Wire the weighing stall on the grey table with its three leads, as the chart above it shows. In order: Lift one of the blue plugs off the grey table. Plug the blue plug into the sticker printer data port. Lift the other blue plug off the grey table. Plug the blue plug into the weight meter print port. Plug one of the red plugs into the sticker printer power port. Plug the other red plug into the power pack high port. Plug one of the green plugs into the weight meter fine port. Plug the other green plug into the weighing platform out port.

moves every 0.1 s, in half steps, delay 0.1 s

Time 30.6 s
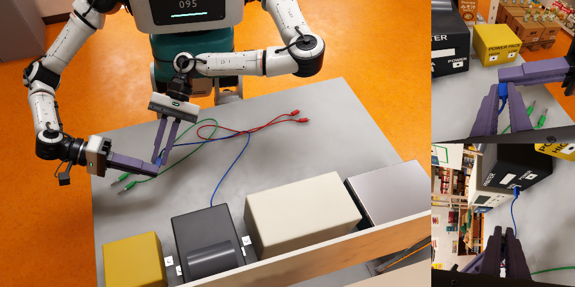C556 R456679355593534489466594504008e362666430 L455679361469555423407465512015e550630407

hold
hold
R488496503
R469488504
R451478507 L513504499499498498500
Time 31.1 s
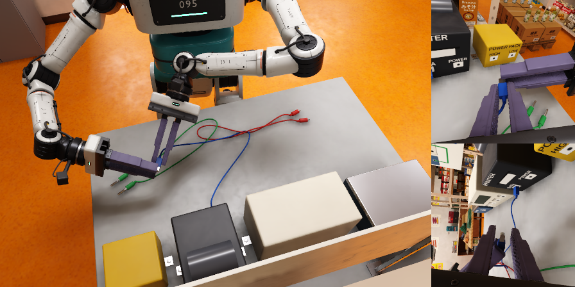C556 R454679355593534489466594504026e361666430 L455679361470556423407465512015e550630407

R438468508 L538510497500494494500
R440462507 L566516497501490491500
R455460506 L587520497502486488500
R476468504 L600522496501484487500
R492486501 L602524497502484484500e545492516
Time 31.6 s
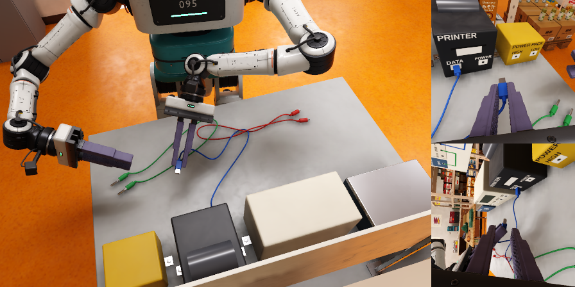C556 R440669356593534489466594504026e354660434 L471683360480558421404472504015e557630409

L602524497502484484500e544486517
R500500500 L602524495501482487500e544492519
L600524496501482487500
L602522497502484484500
L603522499502484484500
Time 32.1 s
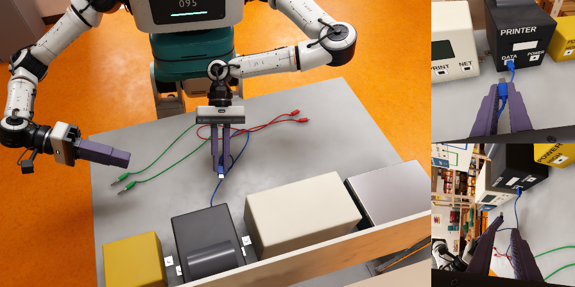C556 R439668357593534489466594504026e354659434 L499689359501560420402486488015e570629414

L602524497503484486500
L597526495501484487500
L589526492501486487500
L571532484503490490500
L544538469500494496500
